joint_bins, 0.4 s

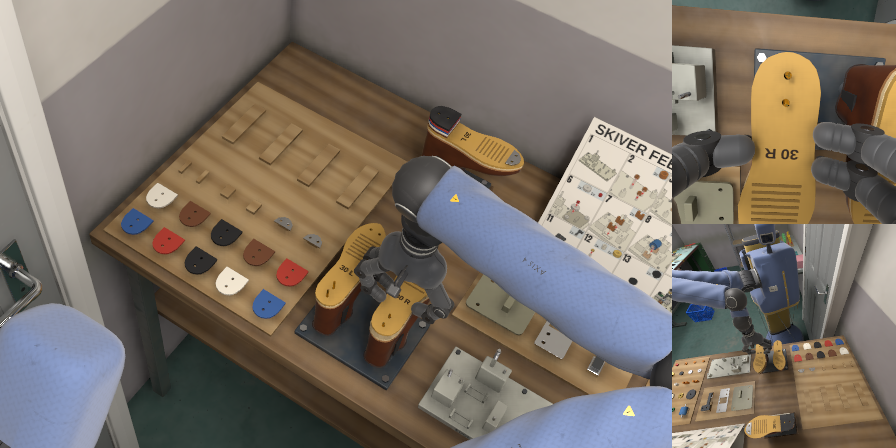R joints 138 52 -128 126 -75 24 84, 603 -319 153, 1 2 -100, 28 96 2, 44, tips 0 -34 159, 15 31 160, -15 33 161. Torso joints 501. Base. Camera -167 -329 1384, 58 10 -81, 28 -96 8

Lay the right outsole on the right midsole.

128 127 124 129 132 125 128 49 128 128 128 128 128 128 128 128 128 127 128 128 128
